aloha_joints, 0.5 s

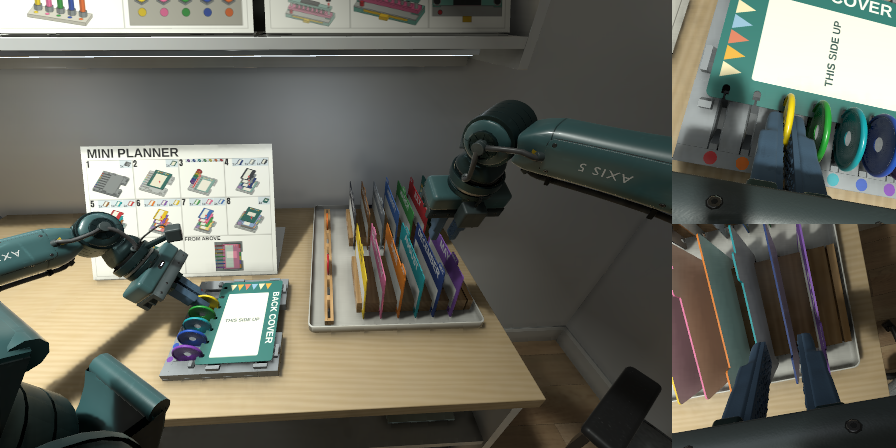R joints 102 5 -96 71 -89 73 38, 556 65 187, 30 16 -94, 50 -87 1, 23. L joints 103 111 -118 108 -64 61 -74, 313 445 46, 31 -51 -81, -86 -51 -1, 4. Torso joints 345. Base. Head 28 35. Camera 107 41 490, 72 38 -57, 47 -88 0
[1.794, 1.938, -2.066, 1.879, -1.115, 1.065, -1.295, 0.04, 1.782, 0.084, -1.680, 1.246, -1.556, 1.279, 0.658, 0.21, 0.345, 0.000, 0.000, 0.000, 0.488, 0.612]

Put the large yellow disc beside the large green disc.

[1.790, 1.932, -2.081, 1.873, -1.111, 1.049, -1.306, 0.14, 1.782, 0.084, -1.680, 1.247, -1.557, 1.279, 0.658, 0.21, 0.345, 0.000, 0.000, 0.000, 0.486, 0.613]
